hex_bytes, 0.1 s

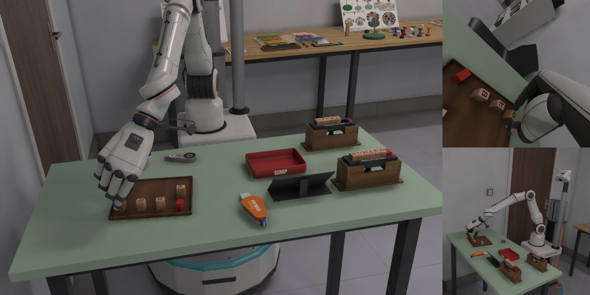R -281 572 874, -41 91 8, -18 0 -98, 13, tips 22 41 177, 22 89 178, 9 62 105, -14 58 93, -31 56 85. Camera 610, -2 45 89, 100 5 0

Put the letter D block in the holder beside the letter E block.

800800800800800800F3980080D8008077E9801800800800800800800800800800
